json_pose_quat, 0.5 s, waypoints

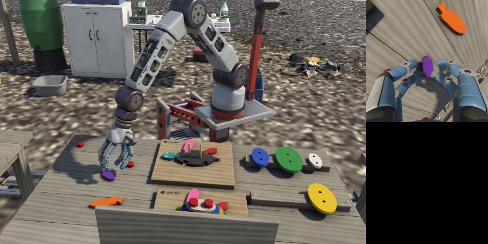R 511 -633 56, 12 -35 -93, 25 -90 37, 39, tips 18 -27 146, 18 28 147, -18 28 147, -18 -27 147. Camera 1434 -826 752, -77 40 -49, 45 89 2
{"arm": {"position": [0.511, -0.633, 0.056], "rotation": [0.183, 0.973, 0.137, 0.035], "gripper": 0.039, "thumb": [0.018, -0.027, 0.146], "index": [0.018, 0.028, 0.147], "middle": [-0.018, 0.028, 0.147], "ring": [-0.018, -0.027, 0.147]}}

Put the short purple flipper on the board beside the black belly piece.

{"arm": {"position": [0.516, -0.650, 0.033], "rotation": [0.022, 0.991, 0.131, 0.008], "thumb": [0.018, -0.028, 0.147], "index": [0.018, 0.029, 0.146]}}
